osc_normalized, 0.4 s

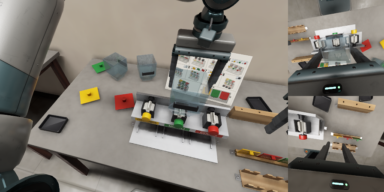R 437 -347 237, 0 0 -100, 2 -100 0, 52. L 482 -45 322, 0 0 -100, -1 100 0, 105. Base. Camera 132 17 637, 64 16 -75, 24 -97 0

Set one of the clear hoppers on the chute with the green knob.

[0.000, 0.000, 0.000, 0.000, 0.000, 0.000, 0.19, -0.006, 0.005, -0.050, 0.000, 0.000, 0.000, -0.48, 0.000, 0.000, 0.000]
